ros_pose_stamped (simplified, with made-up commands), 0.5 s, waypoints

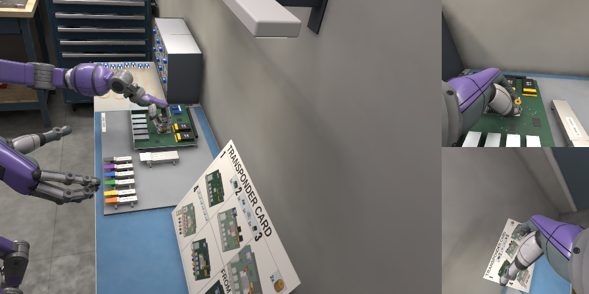R 421 -356 414, 86 43 -27, 35 -89 -30, 96, tips 15 -12 123, 21 106 124, 4 106 125, -13 107 122. L 654 211 52, 18 -57 -80, -96 -29 0, 5, tips 15 -33 125, 15 -61 126, 7 -44 75, -10 -40 66. Base. Camera 487 -845 815, 28 74 -61, 96 -27 11
right_pose: {position: {x: 0.4212, y: -0.3559, z: 0.4138}, orientation: {x: -0.793, y: -0.055, z: -0.560, w: 0.231}}
right_gripper: {position: 0.0960}
right_thumb: {thumb_x: 0.0150, thumb_y: -0.0120, thumb_z: 0.1231}
right_index: {index_x: 0.0211, index_y: 0.1057, index_z: 0.1242}
right_middle: {middle_x: 0.0039, middle_y: 0.1063, middle_z: 0.1253}
right_ring: {ring_x: -0.0125, ring_y: 0.1067, ring_z: 0.1216}
left_pose: {position: {x: 0.6542, y: 0.2111, z: 0.0522}, orientation: {x: 0.762, y: -0.564, z: 0.256, w: 0.187}}
left_gripper: {position: 0.0047}
left_thumb: {thumb_x: 0.0148, thumb_y: -0.0326, thumb_z: 0.1247}
left_index: {index_x: 0.0154, index_y: -0.0611, index_z: 0.1256}
left_middle: {middle_x: 0.0065, middle_y: -0.0435, middle_z: 0.0746}
left_ring: {ring_x: -0.0099, ring_y: -0.0404, ring_z: 0.0659}
base: {forward: 0.0000, left: 0.0000, turn_left: 0.000}

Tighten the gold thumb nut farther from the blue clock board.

right_pose: {position: {x: 0.4213, y: -0.3559, z: 0.4137}, orientation: {x: -0.794, y: -0.055, z: -0.560, w: 0.231}}
left_pose: {position: {x: 0.6554, y: 0.2117, z: 0.0515}, orientation: {x: 0.682, y: -0.659, z: 0.228, w: 0.220}}
left_gripper: {position: 0.0000}
left_thumb: {thumb_x: 0.0181, thumb_y: -0.0619, thumb_z: 0.1111}
left_index: {index_x: 0.0208, index_y: -0.0320, index_z: 0.1112}
left_middle: {middle_x: 0.0066, middle_y: -0.0437, middle_z: 0.0690}
left_ring: {ring_x: -0.0099, ring_y: -0.0404, ring_z: 0.0607}
base: {forward: 0.0002, left: 0.0000, turn_left: 0.000}
